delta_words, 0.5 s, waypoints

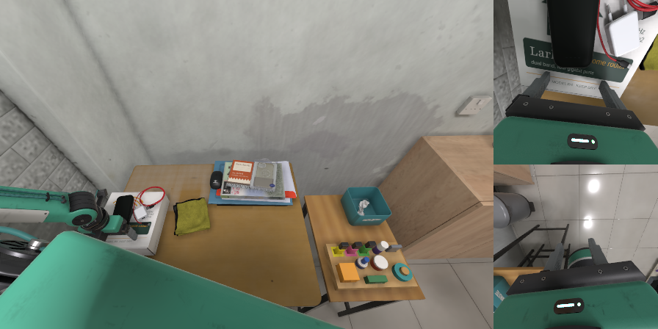R 757 662 27, -1 100 1, 18 1 -98, 50. L -446 691 273, 0 100 2, 100 0 3, 99. Base. Head 17 49. Camera 778, 0 75 66, 100 0 0

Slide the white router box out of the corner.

R left 1 up 1 tipaway 0 L right 2 down 10 near 92 tipnear 1 open 1 B500500500 E499500
